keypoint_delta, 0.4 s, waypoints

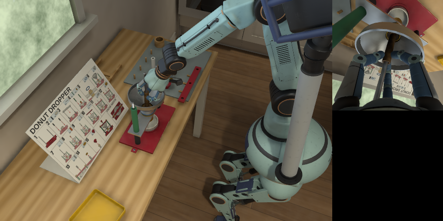R -78 916 855, -42 89 17, -38 -1 -92, 17, tips 0 -17 146, 14 9 146, -14 8 146. Base. Camera 1120, 0 77 64, 100 0 0

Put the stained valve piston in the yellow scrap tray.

R500435500495499486506500514t500506497i493495496m507495496
